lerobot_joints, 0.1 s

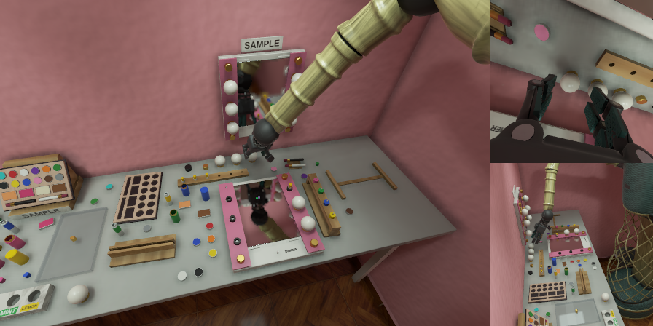R joints 105 21 26 94 50 33 -63, 861 -228 894, 51 -11 -85, 21 98 0, 62. Torso joints 845. Camera 255 126 1541, 62 -32 -72, -46 -89 0
{"j1.pos": 105.1, "j2.pos": 21.3, "j3.pos": 25.9, "j4.pos": 93.9, "j5.pos": 49.9, "j6.pos": 33.4, "j7.pos": -63.5, "grip.pos": 56, "t1.pos": 845.2}

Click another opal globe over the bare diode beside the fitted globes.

{"j1.pos": 104.0, "j2.pos": 21.6, "j3.pos": 26.6, "j4.pos": 92.6, "j5.pos": 49.9, "j6.pos": 33.4, "j7.pos": -64.1, "grip.pos": 56, "t1.pos": 845.0}
